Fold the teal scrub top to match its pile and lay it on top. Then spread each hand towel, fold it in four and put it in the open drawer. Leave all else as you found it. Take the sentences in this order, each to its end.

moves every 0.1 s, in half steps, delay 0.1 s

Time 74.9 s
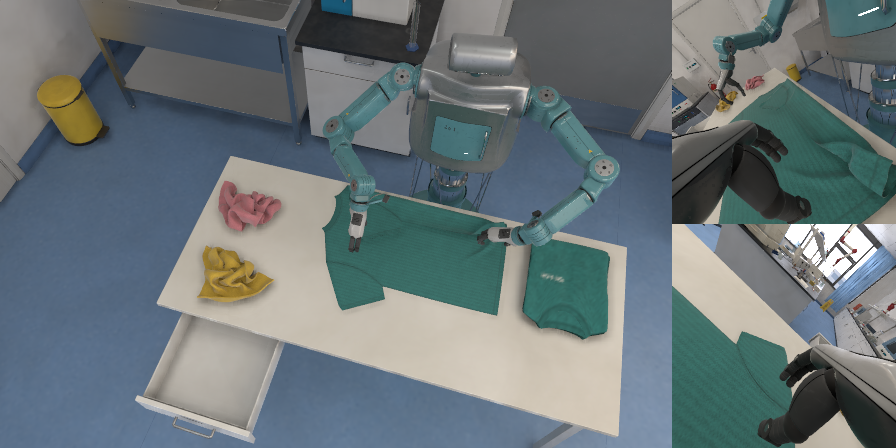C559 R507937499500600501471501404060t515510624i521584625m504584626e489896591 L627937496505598517598498479065t515493624i521413625m504414625e701868521

hold
hold
L501500504500498500500t500499500i500501500m500501500
L506502515498488499500
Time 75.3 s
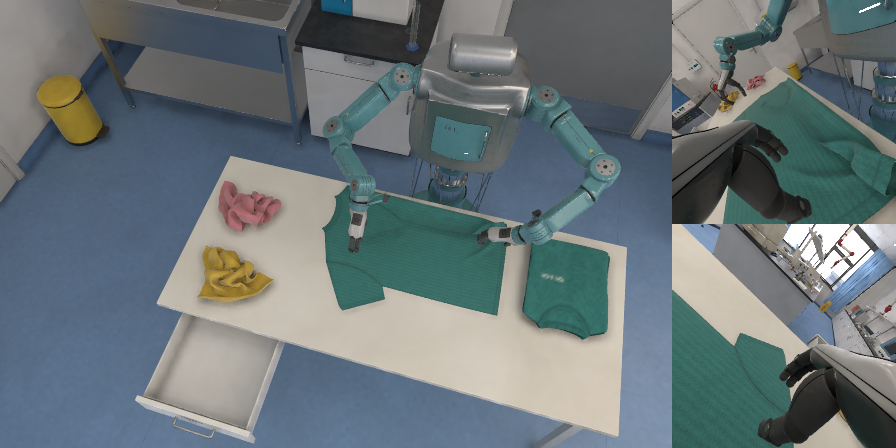C559 R507936498500600500471500404060t515510624i521584625m504584626e489896590 L627936496505599516598498480065t515493624i521413625m504414625e701868521

L511504528493478497500t500491500i500506500m500503500
L512502536493472497500t500498500i500503500m500502500
L511502539493470497500t500494500i500504500m500503500
L510504537493470497500t501484498i500511499m500507499
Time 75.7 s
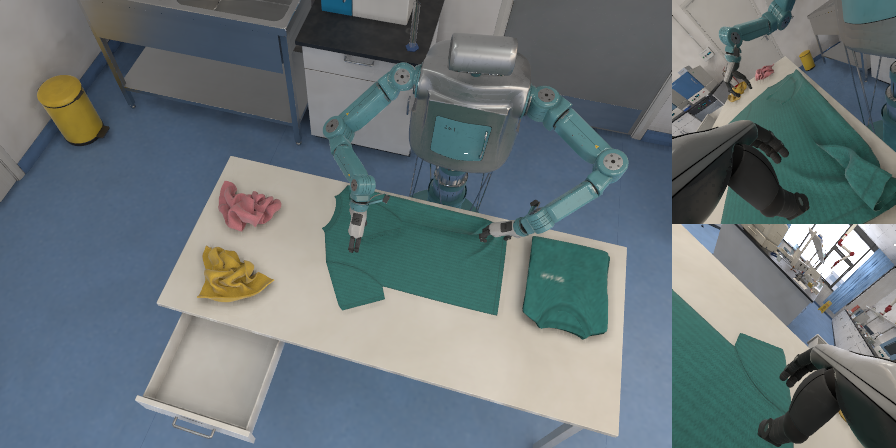C559 R507936498500600500471500404060t515510624i521584625m504584626e489896590 L630937503504599513600496499057t515488624i521417625m504416625e710865527

L510506535491472498500t500498500i500503500m500501500
L510506535491472498500t500504500i500498500m500499500
L510506535493472497500m500498501
L510508533493470497500
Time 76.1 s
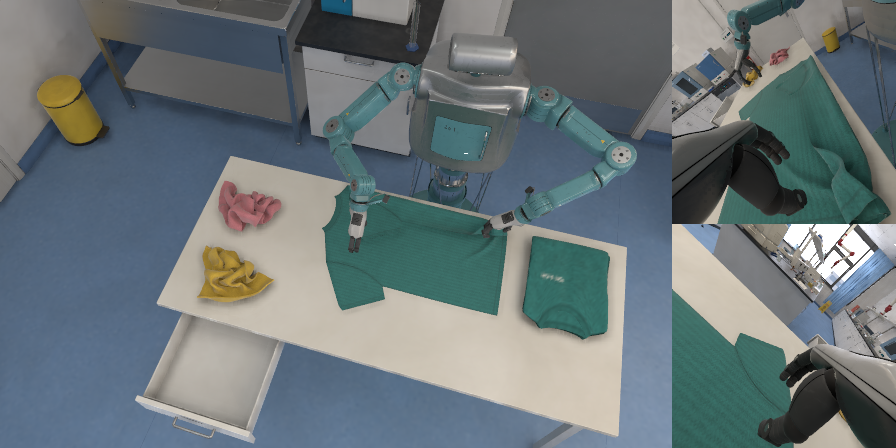C559 R507936498500600500471500404060t515510624i521584625m504584626e489896590 L632938510504600507598494520053t515486624i521420625m504418625e717864532

L509510531493470497500
L511508528493470497500t500501500
L510508526493472497500m500500499
L510510526494472499500
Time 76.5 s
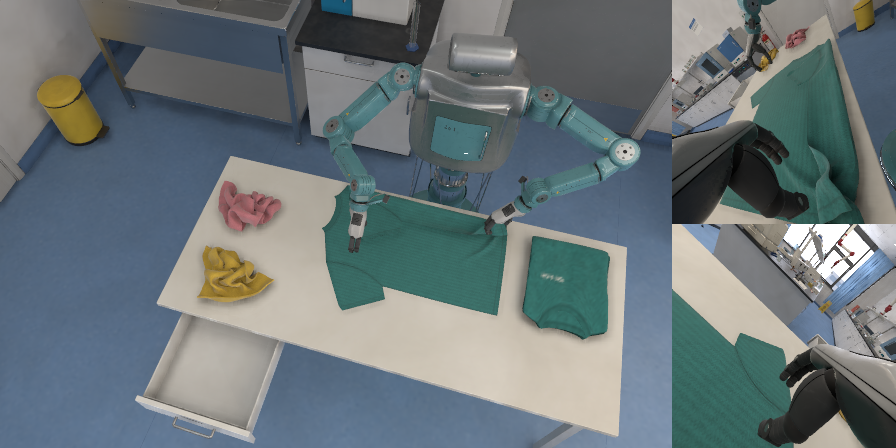C559 R507936498500600500471500404060t515510624i521584625m504584626e489896590 L634940516505600503591494540055t515488624i521419625m504418626e721866537

L508512527497472503500
L510512526497472503500
L510514526497472503500
L510516524499472502500e504512509
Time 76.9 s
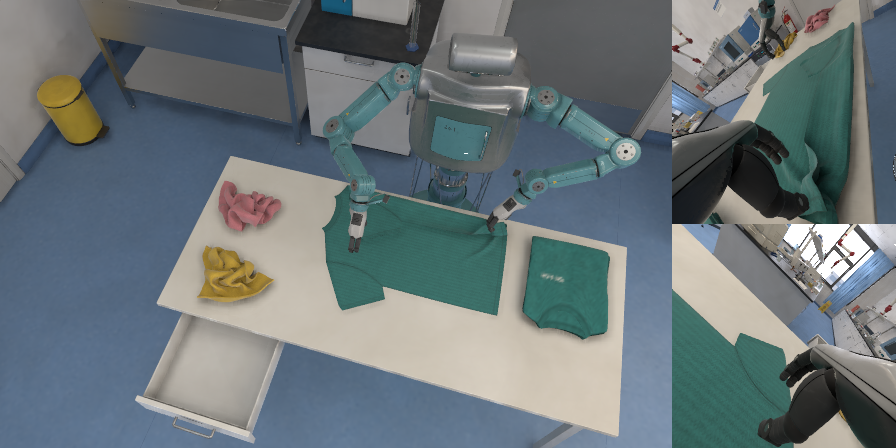C559 R507936498500600500471500404060t515510624i521584625m504584626e489896590 L636943521503600501581497558055t515488624i521419625m504418625e723869541

L509518522499472502500e501512506
L506520517499474502500
L505520511497476503500
L503520503499484502500
